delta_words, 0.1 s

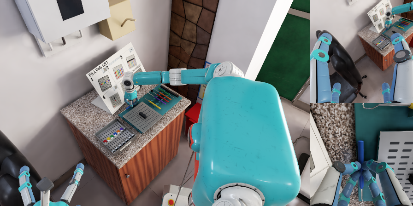R -142 1006 920, 2 100 1, 3 1 -100, 8, tips 0 -11 122, 10 0 123, 0 11 123, -11 0 123. L -211 452 160, -32 52 79, 75 -38 55, 126, tips 0 73 123, 73 0 123, 0 -73 123, -73 0 123. Base. Camera 1792, 1 74 68, 100 -1 0

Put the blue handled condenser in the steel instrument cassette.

R left 1 up 24 near 3 ccw 2 tipleft 1 close 8t500513492i477500485m500477484r522500485 L right 0 B500500500
